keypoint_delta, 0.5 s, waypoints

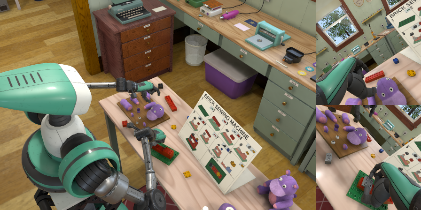R -27 1212 974, -2 100 2, 59 -1 81, 16, tips 17 25 107, 17 67 108, 7 45 63, -10 43 56, -22 42 51. L -33 1115 1229, 40 91 9, -80 39 -45, 33, tips 15 -14 125, 15 -80 125, 7 -44 74, -10 -40 66, -22 -39 60. Base. Camera 1254, -1 69 72, 100 1 0

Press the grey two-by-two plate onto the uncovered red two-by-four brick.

R504518500502500518484500493t500503498i501494497m500500500r500499500l500500500 L500500500496502498504498502t500500499i500500500m500500499l500500500 B500500500
